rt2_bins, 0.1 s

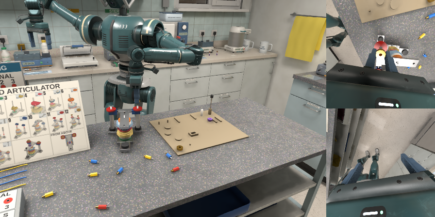R 375 -300 341, 0 0 -100, 0 -100 0, 110. L 433 319 175, -1 1 -100, 91 40 -1, 25. Base. Camera 1299 813 600, -83 -35 -43, -40 92 3

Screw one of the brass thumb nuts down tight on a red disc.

0 128 128 128 128 128 128 0 128 128 127 128 128 128 255 128 128 128
